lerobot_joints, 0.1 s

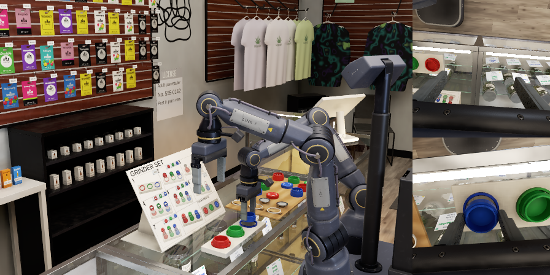R joints -25 41 23 90 -31 70 60, 409 52 60, 0 0 -100, 0 100 0, 55. L joints -23 0 -46 59 -20 111 -32, 309 472 323, 0 0 -100, 0 100 0, 110. Torso joints 536. Base. Camera -368 1510 748, 54 -81 -23, -83 -55 0
{"right_j1.pos": -24.8, "right_j2.pos": 40.6, "right_j3.pos": 23.0, "right_j4.pos": 89.8, "right_j5.pos": -31.0, "right_j6.pos": 70.3, "right_j7.pos": 59.7, "right_grip.pos": 50, "left_j1.pos": -23.1, "left_j2.pos": 0.0, "left_j3.pos": -46.2, "left_j4.pos": 59.4, "left_j5.pos": -19.9, "left_j6.pos": 111.3, "left_j7.pos": -31.9, "left_grip.pos": 100, "t1.pos": 535.5, "forward.pos": 0.0, "left.pos": 0.0, "turn_left.pos": 0.0}

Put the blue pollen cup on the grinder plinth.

{"right_j1.pos": -24.7, "right_j2.pos": 40.6, "right_j3.pos": 23.0, "right_j4.pos": 90.2, "right_j5.pos": -31.1, "right_j6.pos": 70.0, "right_j7.pos": 59.8, "right_grip.pos": 41, "left_j1.pos": -23.1, "left_j2.pos": 0.0, "left_j3.pos": -46.2, "left_j4.pos": 59.4, "left_j5.pos": -19.9, "left_j6.pos": 111.3, "left_j7.pos": -31.9, "left_grip.pos": 100, "t1.pos": 535.5, "forward.pos": 0.0, "left.pos": -0.1, "turn_left.pos": 0.0}
